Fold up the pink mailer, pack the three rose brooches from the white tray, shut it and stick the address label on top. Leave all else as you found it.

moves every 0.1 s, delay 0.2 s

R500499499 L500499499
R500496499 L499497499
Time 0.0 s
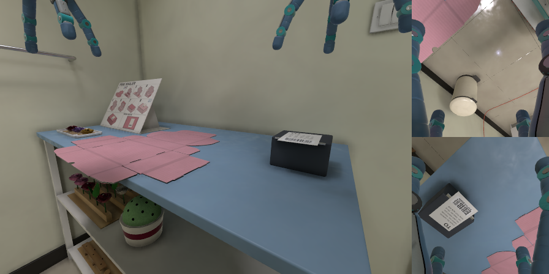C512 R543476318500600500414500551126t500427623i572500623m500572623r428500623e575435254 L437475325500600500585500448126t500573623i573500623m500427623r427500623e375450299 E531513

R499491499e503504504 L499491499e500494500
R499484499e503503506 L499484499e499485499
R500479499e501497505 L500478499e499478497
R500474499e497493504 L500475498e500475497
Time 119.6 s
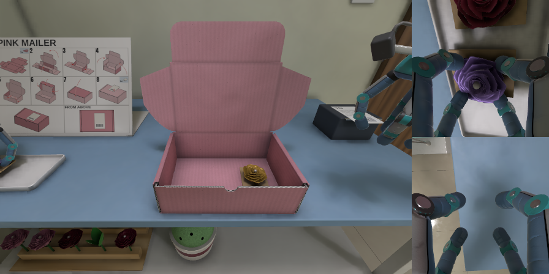C532 R568531309487599504571506570045t500471623i529500623m500529623r471500623e633484264 L379560323493598481435510575043t500528623i531500623m500472623r476500622e368481268 E500532

L506477504
L506479504
L505483503499500500500m501517493
L504487503m501517493
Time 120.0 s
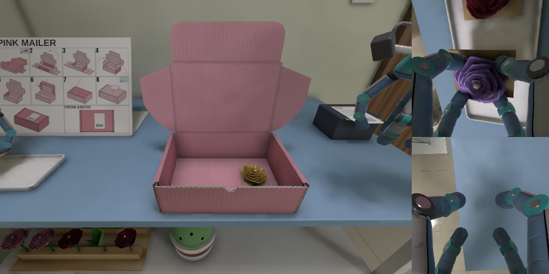C532 R568531309487599504571506570045t500471623i529500623m500529623r471500623e633484264 L381551325491596475435513575043t500528623i531500623m500472623r476500622e371478271 E500532

Lm501517493
L501497500i482500494m502517494
Lm502517494
Lm502517494
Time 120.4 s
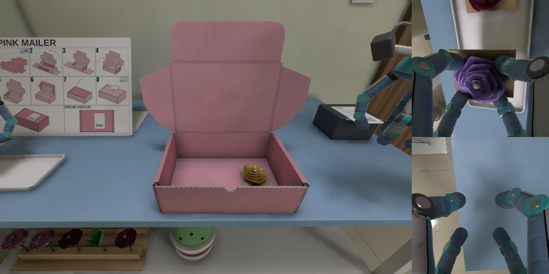C532 R568531309487599504571506570045t500471623i529500623m500529623r471500623e633484264 L383546326491596474435514574043t500528623i531500623m500472623r476500622e371476272 E500532

L502498499m502517493
L508497499m502517493
L515496499500500501500m502517493
L525495498m502517493
L533494497500500501500m502517493r512499496
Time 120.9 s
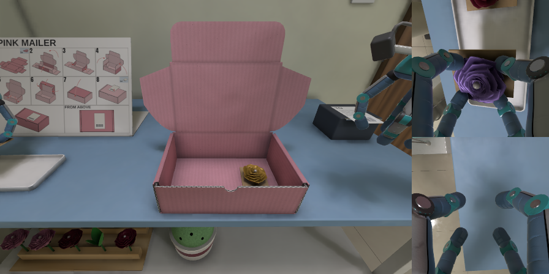C532 R568531309487599504571506570045t500471623i529500623m500529623r471500623e633484264 L384546326491596474435514574043t500528623i531500623m500472623r476500622e372476272 E500532

L541492496501499501500m503517493
L548490495502499501500m503517493
L552489494503499501500m503517493
L554489493503499501500m503517493
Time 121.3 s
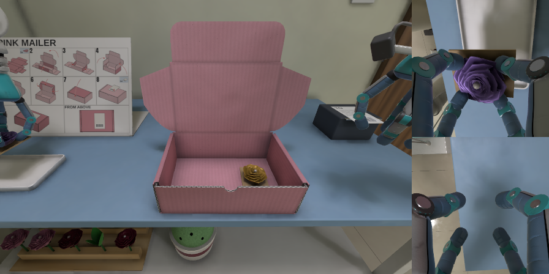C532 R568531309487599504571506570045t500471623i529500623m500529623r471500623e633484264 L398544325489596474434513574043t500528623i531500623m500472623r476500622e374475275 E500532

L554490491503500500500m503517493r512499496
L554489491504500500500i481499493m503517493r512499496
L554489491504499500500i481499493m503517493r512499496
L554489491504499500500i481499493m503517493
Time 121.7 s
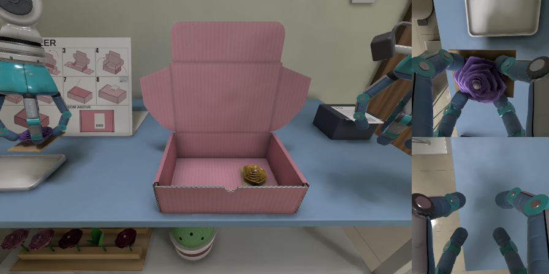C532 R568531309487599504571506570045t500471623i529500623m500529623r471500623e633484264 L421540323488597478434509574043t500528623i531500623m500472623r476500622e380475281 E500532

L554490492503499500500i481499493m503517493e530497519
L554490492503500500500i481499493m503517493r511499496
L554490493503500500500i481499493m503517493r511499496
L554490493504499500500i481499493m503517493r511499496
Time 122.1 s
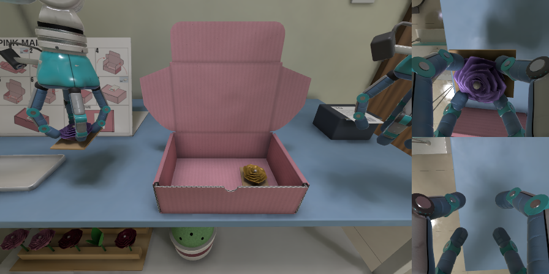C532 R568531309487599504571506570045t500471623i529500623m500529623r471500623e633484264 L444536319488598483433504574043t500528623i531500623m500472623r476500622e391475288 E500532

L555491495503499500500i481499493m503517493r511499496
L555493495502499500500i481499493m503517493r511499496
L555495496502499500500i481499493m504517493r511499496
L555497496502500501500i481499493m504517493
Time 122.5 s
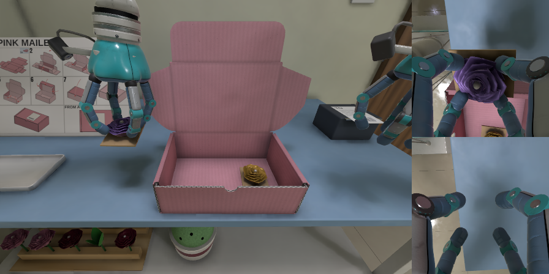C532 R568531309487599504571506570045t500471623i529500623m500529623r471500623e633484264 L467532317487598488432500573043t500528623i531500623m500472623r476500622e407474295 E500532

L555500497502500501500i481499493m504518493r511499497
L554503497502499501500i481499493m504518493r511499497
L553508498i481499493m504518493r511499497
L548515498m504517493r511499496
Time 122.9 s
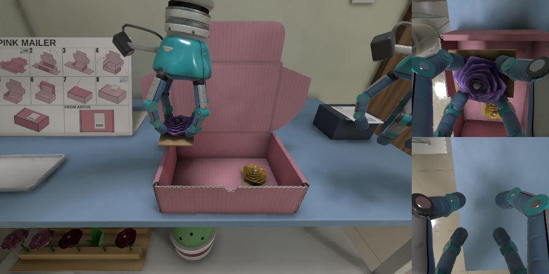C532 R568531309487599504571506570045t500471623i529500623m500529623r471500623e633484264 L491532316486598490431498573043t500528623i531500623m500472623r476500622e430474299 E500532

L531529497501500500500m504517493r510499496
L513539497i480499493m504517493r510499497
L501541497501500500500i480499493m504518493r510499497
L498536498i480499493m504518493r510499497
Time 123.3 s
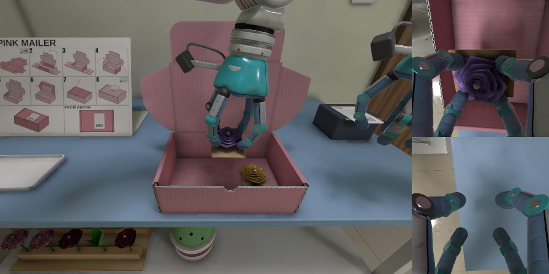C532 R568531309487599504571506570045t500471623i529500623m500529623r471500623e633484264 L510539315485598491431496572043t500528623i531500623m500472623r476500622e450478296 E500532

L498530498i481499493m504517493r510499497
L497525498i481499493m504517493r510499497
L497519498i481499493m504517493r510499497
L499514498t500492498i486499496m503513496r507499498
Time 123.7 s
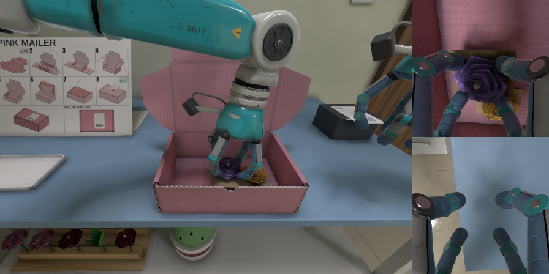C532 R568531309487599504571506570045t500471623i529500623m500529623r471500623e633484264 L510556314485598491431496572043t500528623i531500623m500472623r476500622e453487293 E500532

L500506499t500498499i496500499m501504499r502500499
L500501499t500501500i501500500m500499500r499500500
Lt500502500i502500500m500498500r498500500
Lt500503500i503500500m500497500r496500500
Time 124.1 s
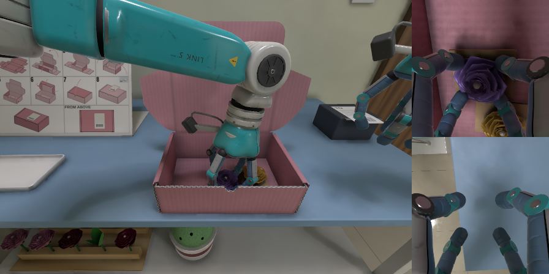C532 R568531309487599504571506570045t500471623i529500623m500529623r471500623e633484264 L510562314485598491431496572044t500529623i531500623m500471623r476500622e453490292 E500532

Lt500504500i504500500m500495500r494500501
Lt500508500i507500500m500492500r487500501
Lt500506500i504500500
Lm500496500r492500500
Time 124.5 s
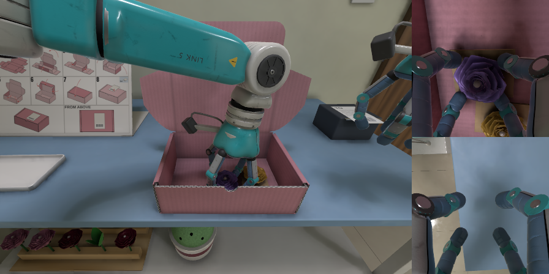C532 R568531309487599504571506570045t500471623i529500623m500529623r471500623e633484264 L510562314485599491431496572051t500532623i534500623m500468623r472500622e453490292 E500532

Lr497500500
hold
hold
L500490500
L501480500
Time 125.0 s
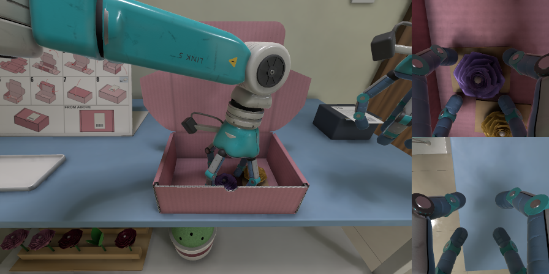C532 R568531309487599504571506570045t500471623i529500623m500529623r471500623e633484264 L510562314485599491431496572063t500538623i538500623m500462623r462500623e453490292 E500532

L503467501
L504458501
L504448502
L500446501t500503500i504500500m500496500r496500500
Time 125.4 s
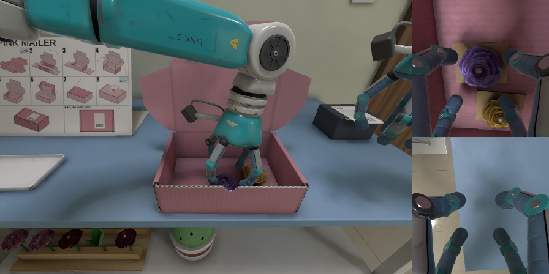C532 R568531309487599504571506570045t500471623i529500623m500529623r471500623e633484264 L510555314485599492431496572063t500538623i538500623m500462623r462500623e452486293 E500532

L477462500
L451484500501501499500t500503500i503500500r497500500
L436496501501501498500e432501508
L435498501500501498500e432503501
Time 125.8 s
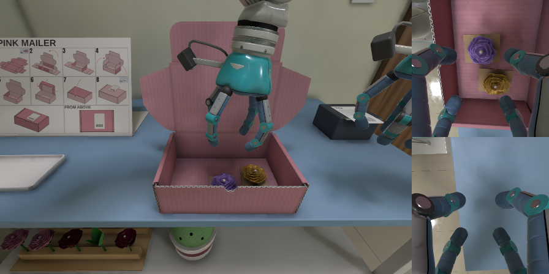C532 R568531309487599504571506570045t500471623i529500623m500529623r471500623e633484264 L507535315485599492431495572067t500540623i540500623m500460623r460500623e447475297 E500532

L436498502499502499500
L437499503498502500500
L436501504497501500500
L436502506496501499500
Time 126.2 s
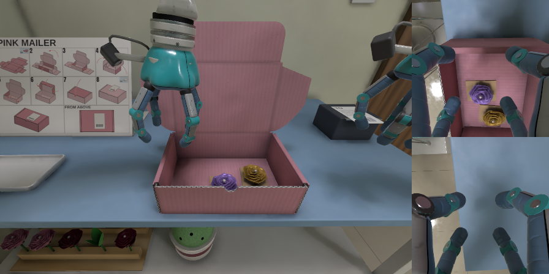C532 R568531309487599504571506570045t500471623i529500623m500529623r471500623e633484264 L480534316488599493432497574070t500541623i541500623m500458623r459500623e418475298 E500532

L437502507495501499500
L438503508495501500500
L438504509494501500500
L437505509494501500500
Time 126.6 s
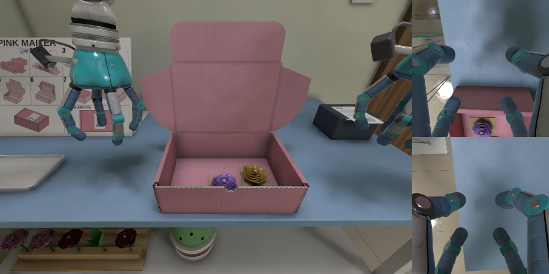C532 R568531309487599504571506570045t500471623i529500623m500529623r471500623e633484264 L453536318489599488434502575070t500542623i541500623m500458623r459500623e395474291 E500532

L437505509494501500500
L437505509495501500500
L437505509495501500500
L437506508495502500500
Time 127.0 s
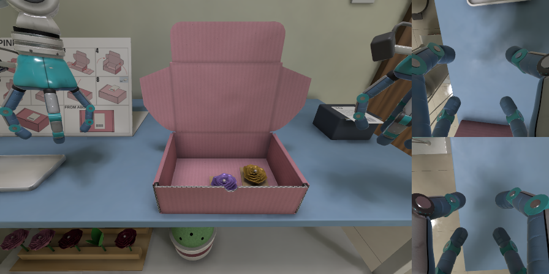C532 R568531309487599504571506570045t500471623i529500623m500529623r471500623e633484264 L426538322489597480435508575070t500542623i541500623m500458623r459500623e382474282 E500532

L438506507495502500500
L438506506496501500500
L437506505497501499500
L438506503
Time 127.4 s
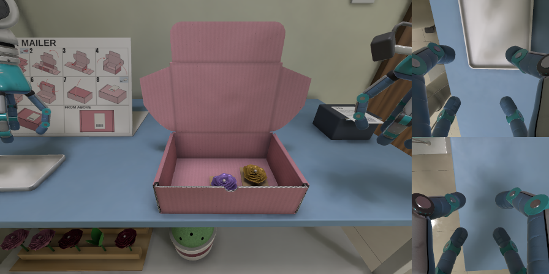C532 R568531309487599504571506570045t500471623i529500623m500529623r471500623e633484264 L399541326489596473437515576070t500542623i541500623m500458623r459500623e375474276 E500532

L445504500501501500500
L453502498503502500500
L465501497
L476501498502501499500
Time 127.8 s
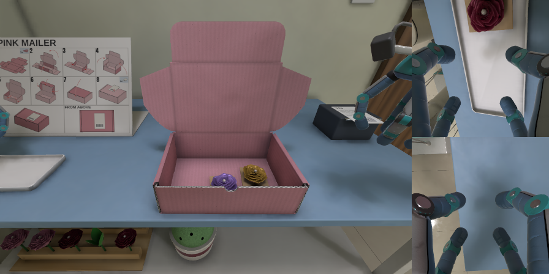C532 R568531309487599504571506570045t500471623i529500623m500529623r471500623e633484264 L371544328490595471438517576070t500542623i541500623m500458623r459500623e371475272 E500532

L488500499
L496499499501500500500
hold
hold
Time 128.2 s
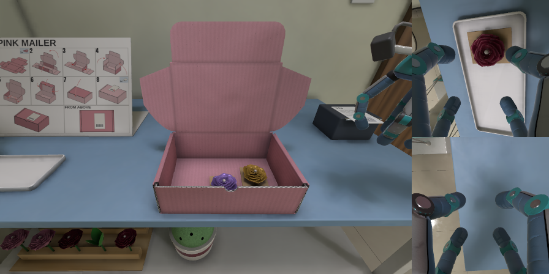C532 R568531309487599504571506570045t500471623i529500623m500529623r471500623e633484264 L362545327491596473439516578070t500542623i541500623m500458623r459500623e370476271 E500532

L499506498500498501500
L498513496501496501500
L497521494502495501500
L496525494503495501500
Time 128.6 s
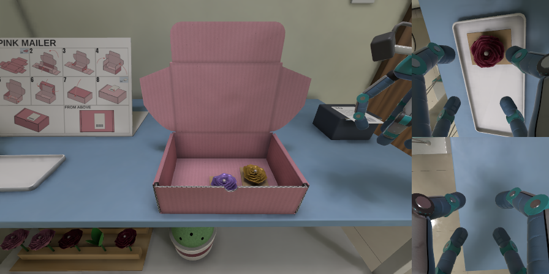C532 R568531309487599504571506570045t500471623i529500623m500529623r471500623e633484264 L362546327491596474438515577070t500542623i541500623m500458623r459500623e370476271 E500532

L498527494505496500500
L499525496507498498500t500496500i496500500m500504500r504500500
L499519498506500498500t500495500i495500500m500505500r505500500
L500514499504500498500t500495500i495500500m500505500
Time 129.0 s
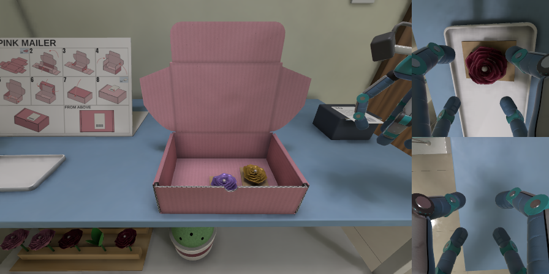C532 R568531309487599504571506570045t500471623i529500623m500529623r471500623e633484264 L361557325492597477433511573070t500542623i541500623m500458623r459500623e369481269 E500532

L500507499502500499500t500495500i495500500m500505500r505500500
Lt500495500i495500500m500505500r505500500
Lt500495500i495500500m500505500
Lt500495500i495500500m500505500r504500500
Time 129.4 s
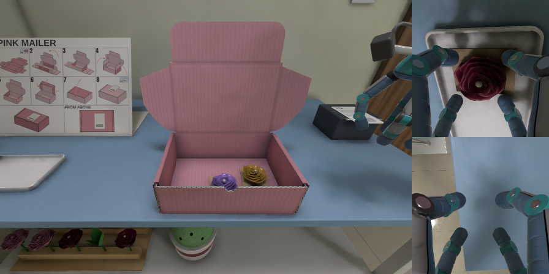C532 R568531309487599504571506570045t500471623i529500623m500529623r471500623e633484264 L361564325494598484432508573060t500536623i537500623m500463623r464500623e368483267 E500532

Lt500495500i495500500m500505500r504500500
Lt500495500i495500500m500505500r504500500
Lt500501500i498500500m500502500r504500501
L501499500t500501500i500500499m500500499r504500501
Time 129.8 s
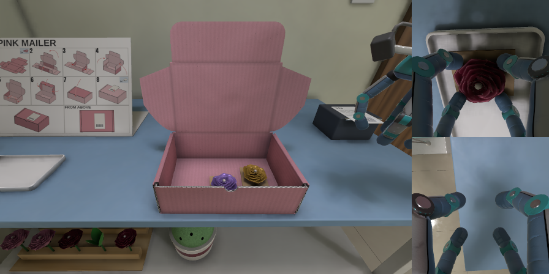C532 R568531309487599504571506570045t500471623i529500623m500529623r471500623e633484264 L360564325494598484433508573049t500531623i531500623m500469623r468500623e368483266 E500532

Lr504500500
Lr506500500
Lt500497499i497500499m500503499r503500499
L500498499t500492498i490500498m500510498r509500497
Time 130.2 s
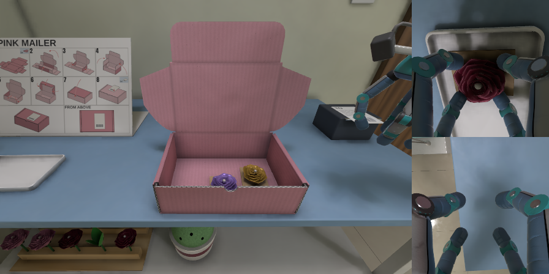C532 R568531309487599504571506570045t500471623i529500623m500529623r471500623e633484264 L361564325494598483433508573049t500531624i532500623m500469623r472500623e368483267 E500532

L500495499t500488496i483500495m500516495r515500494
L500490500499500501500t500488496i481500494m500517494r517500493
L501485501497500501500
L502482501496500501500r514500494
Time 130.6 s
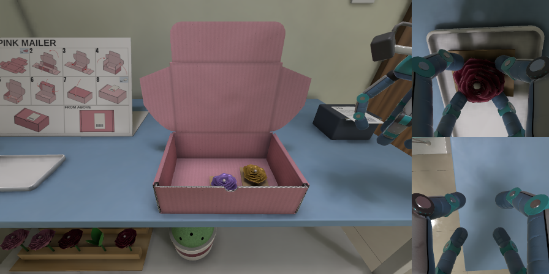C532 R568531309487599504571506570045t500471623i529500623m500529623r471500623e633484264 L361563325494598483433508573044t500529623i531500623m500471623r475500622e368483266 E500532

L503479503495500502500r514500495
L504477504494500502500
L506477505496500502500
L507479504498500501500
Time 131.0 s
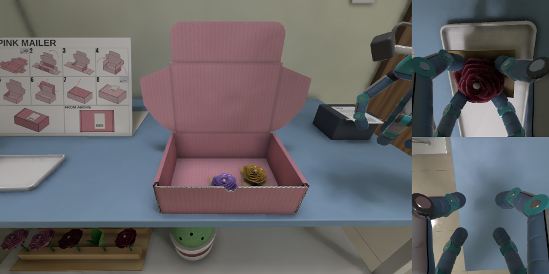C532 R568531309487599504571506570045t500471623i529500623m500529623r471500623e633484264 L361555326492597477432512573044t500528623i530500623m500471622r476500622e369480269 E500532

L505482503
L504486502
L503492501
hold
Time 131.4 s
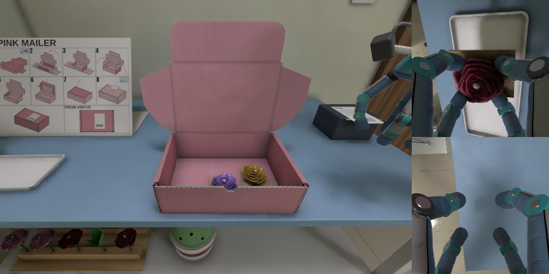C532 R568531309487599504571506570045t500471623i529500623m500529623r471500623e633484264 L364547328491596474432513572044t500528623i530500623m500471622r476500622e371477271 E500532

hold
hold
L507498500499500500500
L516497501
L525496502499500501500r513500495
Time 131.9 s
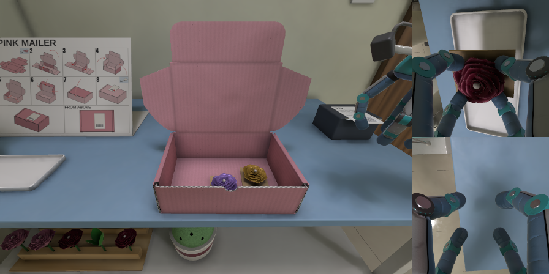C532 R568531309487599504571506570045t500471623i529500623m500529623r471500623e633484264 L365546328491596474432513572044t500528623i530500623m500471622r476500622e371476272 E500532

L532495501499500502500
L542494499
L549492498500499501500
L553491496502499501500
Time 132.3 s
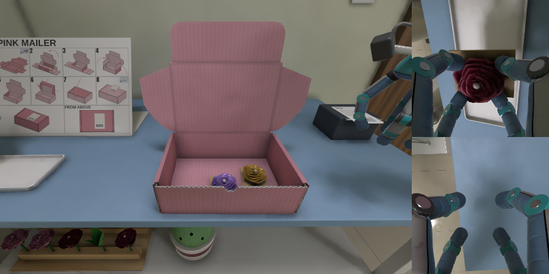C532 R568531309487599504571506570045t500471623i529500623m500529623r471500623e633484264 L374545329489595472432513572044t500528623i530500623m500471622r476500622e372476273 E500532

L555490495503500501500
L555490493504500500500e507494507
L555490492505500500500i482500493m501516494r512500496
L554490492506500501500
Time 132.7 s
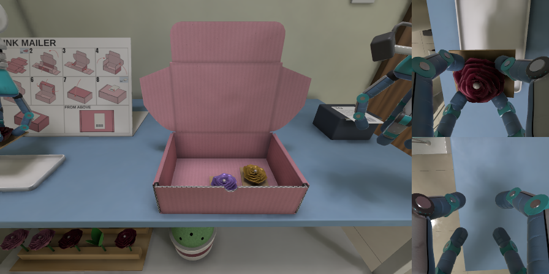C532 R568531309487599504571506570045t500471623i529500623m500529623r471500623e633484264 L396542327487596474432510572044t500528623i530500623m500471622r476500622e375475276 E500532

L555491492506500501500
L555490492505500500500
L555490492505500500500
L555490492506500500500
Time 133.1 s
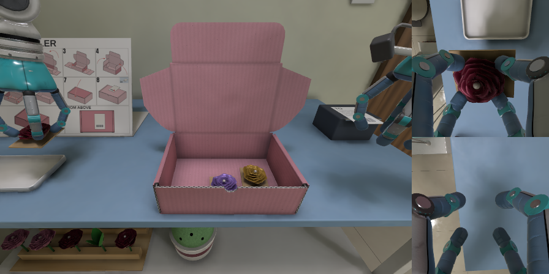C532 R568532309487599504571506570045t500471623i529500623m500529623r471500623e633484264 L423538324486598483432503573044t500528623i530500623m500471622r476500622e382473282 E500532

L555490492506500500500
L555491492505500501500
L556492493505500501500
L556493494505500500500
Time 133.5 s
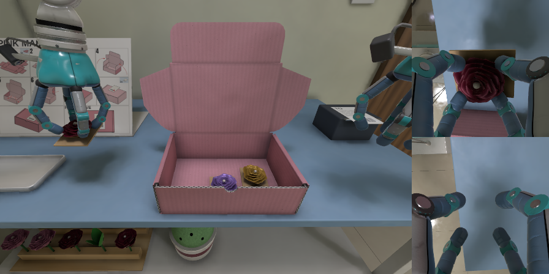C532 R568532309487599504571506570045t500471623i529500623m500529623r471500623e633484264 L443535321486599490432497573044t500528623i529500622m500471622r476500622e390473288 E500532

L555494496505500500500
L555496498504500501500
L556499500503500501500
L555504504i484499495m500517494r512499497
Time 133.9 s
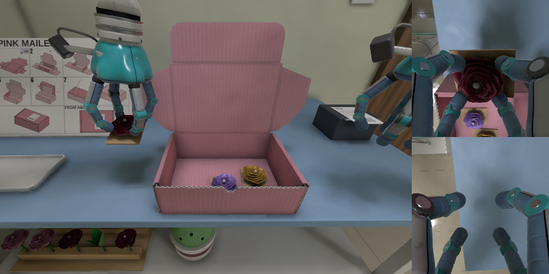C532 R568532309487599504571506570045t500471623i529500623m500529623r471500623e633484264 L467533319485599497432491572044t500528623i529500622m500471622r476500622e408474295 E500532

L550511507501499500500
L533525506
L516538503501500500500
L503542501
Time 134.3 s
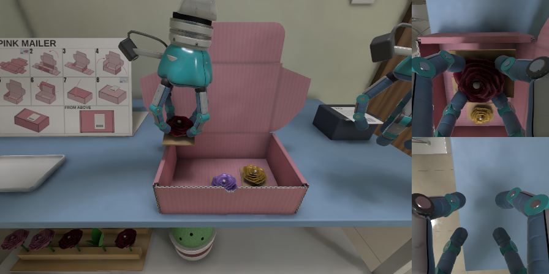C532 R568532309487599504571506570045t500471623i529500623m500529623r471500623e633484264 L490535321483599500431489572044t500528623i529500622m500471622r476500622e431476298 E500532

L498538499
L497531499
L497526499
L497520499
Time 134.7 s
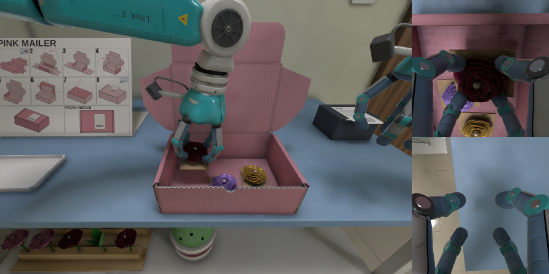C532 R568532309487599504571506570045t500471623i529500623m500529623r471500623e633484264 L494552322483599500431488572044t500528623i529500622m500471623r476500623e437485297 E500532

L498515499500500501500t500492497i488499496m500513495r509499497
L499507499t500497499i496500499m500505499r503500499
L500501499t500501500i501500500m500499500r499500500
Lt500502500i502500500m500497500r498500500
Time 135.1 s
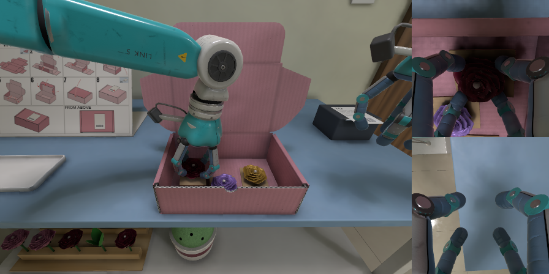C532 R568532309487599504571506570045t500471623i529500623m500529623r471500623e633484264 L493562322483598500431488572044t500529623i529500622m500471623r476500622e438490295 E500532

Lt500503500i503500500m500496500r496500501
Lt500503499i504500500m500496500r495500500
Lt500507499i507500500m500493500r486500500
Lt500506500i505500500r485500500
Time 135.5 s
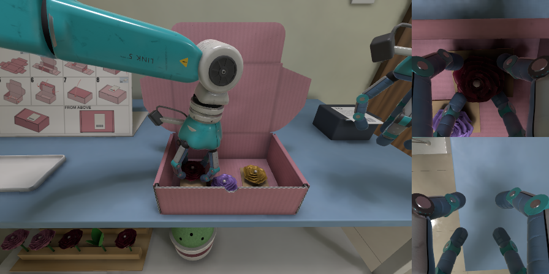C532 R568532309487599504571506570045t500471623i529500623m500529623r471500623e633484264 L493562322482598500431488572050t500532623i532500623m500469623r474500622e438490295 E500532

Lr489500500
Lr497500500
hold
hold
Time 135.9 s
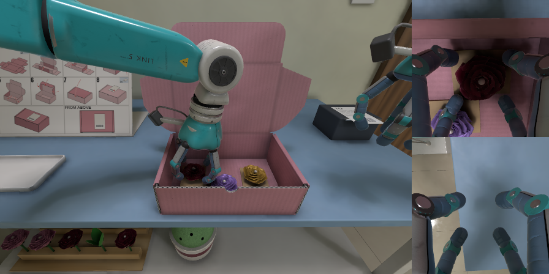C532 R568532309487599504571506570045t500471623i529500623m500529623r471500623e633484264 L493562322482598500431488572062t500538623i537500623m500463623r461500623e438490295 E500532

R490501500502500499500t500502499i497500499m500496499r504500499 L501490500
R477503500505500497500t500506498i491500497m500491497r510500497 L502480500
R462506501508500495500t500502499i497500499m500497499r504500499 L503468500
R451509501511500494500t500505499i493500498m500493498r508500498 L503458499
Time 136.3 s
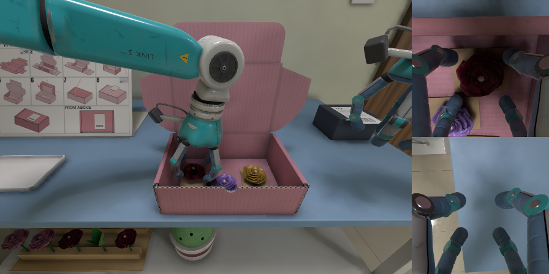C532 R565532310488599506571504570042t500472623i528500623m500528623r472500623e632485265 L494560322482598500431488572063t500538623i538500623m500462623r461500623e438490295 E500532

R443514501513500493500t500497502i504500502m500504502r495500502 L505448499
R444519502513500493500 L504444499500500499500t500496500i497500500m500504500r504500500
R464526504508500495500 L497456499501500494500t500489500i490500500m500510500r511500500
R488531506t500504500i497500501m500497501r504500500 L487470499501500488500t500495499i493500499m500507499r507500499
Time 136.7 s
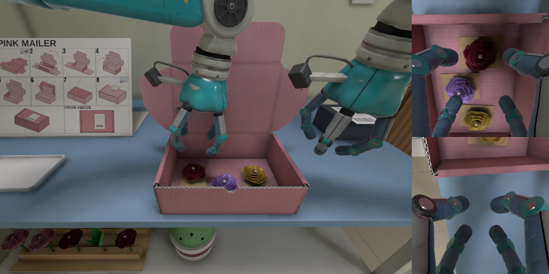C532 R544538311497598522571486569036t500475623i524500622m500524622r476500622e618493277 L495541322483598500431488572063t500538623i538500623m500462623r461500623e437480297 E500532

R500534508501500500500t500506500m500495500 L477469499501499480500t500498500i498500500m500502500r502500500
R501533507t500506500i495500500 L469461501501499473500t500497500i496500500m500504500r504500500
R500520504t500506500i494500500m500494500r505500500 L462455504501499467500t500492498i492500498m500509498r509500498
R500506501t500506500i494500500m500495500r505500500 L460453508500499465500t500498501i498500501m500502501r502500501
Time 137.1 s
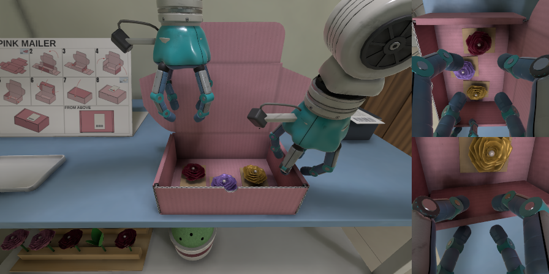C532 R538552314500596527571481568033t500477623i524500623m500523623r477500623e608501281 L489526322505600502430502571050t500532623i531500622m500469622r468500622e422474298 E500532

R500500499t500506500i495500500m500495500 L462453517499499464500t500497499i496500499m500504499r505500499
Rt500506500i494500500m500494500r505500500 L468458527497500463500t500491497i487500496m500512496r513500496
R500500499t500506500i494500500m500494500r505500500 L477474540494500462500t500500501i501500501m500499501r500500501
Rt500506500i494500500m500494500r505500500 L487492547492501462500
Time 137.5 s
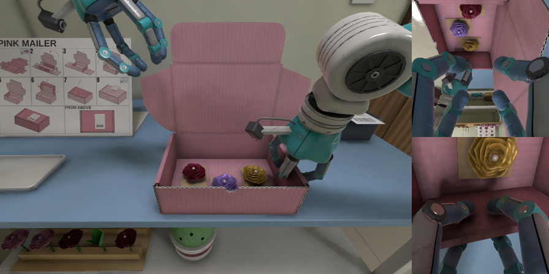C532 R538556315500596527571481568021t500484624i518500623m500518623r482500623e608504280 L474506328554584502439537570040t500527622i526500622m500474622r473500622e390477287 E500532

R501500500t500500499i494500499m500499499r500500499 L508501534495501474500t500506502
R501500500t500504498i495500498m500494497r505500498e501497502 L528502513r496500501
R501500499t500511493i486500492m500484491r515500492 L536499500
R501500499t500518490i478500486m500476486r523500487 L533499498t500496500i497500500m500503500r504500500
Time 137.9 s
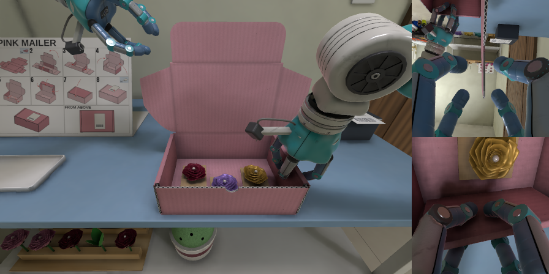C532 R538556315500596527571481568016t500486624i513500624m500515624r484500623e608504279 L473501343585553496463565566041t500527623i527500623m500473623r473500623e390489284 E500532

Rt500519489i476500483m500474483r525500484 L525499499t500495500i495500500m500505500
Rm500475484 L518499499502501500500
Rr523500485 L510499499514509499500t500496499i493500498m500507498r507500498
Rt500517490 L503499498529517499500t500499500i498500500m500501500r501500500
